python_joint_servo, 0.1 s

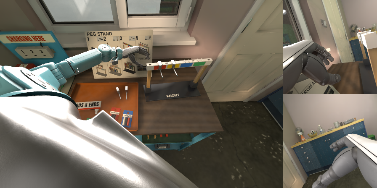R joints -53 13 28 109 40 23 62, 232 -493 100, 93 16 -34, 25 -93 25, 96, tips 15 -12 123, 21 106 124, 4 106 125. L joints 18 58 -20 80 140 -35 -60, 537 359 174, 36 -61 -70, -81 17 -56, 41, tips 15 -19 125, 21 -74 126, 4 -75 125. Torso joints 358. Base. Head 38 55. Camera 108 44 603, 45 35 -82, 62 -79 0
right.servo_j([-0.929, 0.226, 0.487, 1.904, 0.695, 0.398, 1.079])
right.gripper.move(0.096)
right.move_thumb(0.015, -0.012, 0.123)
right.move_index(0.021, 0.106, 0.124)
right.move_middle(0.004, 0.106, 0.125)
left.servo_j([0.317, 1.016, -0.341, 1.403, 2.436, -0.614, -1.049])
left.gripper.move(0.041)
left.move_thumb(0.015, -0.019, 0.125)
left.move_index(0.021, -0.074, 0.126)
left.move_middle(0.004, -0.075, 0.125)
torso.move(0.358)
base.move(0.000, 0.000, 0.000)
head.move(0.664, 0.968)

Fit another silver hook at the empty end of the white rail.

right.servo_j([-0.929, 0.226, 0.488, 1.905, 0.695, 0.396, 1.079])
left.servo_j([0.168, 1.104, -0.292, 1.489, 2.453, -0.507, -0.927])
head.move(0.662, 0.967)
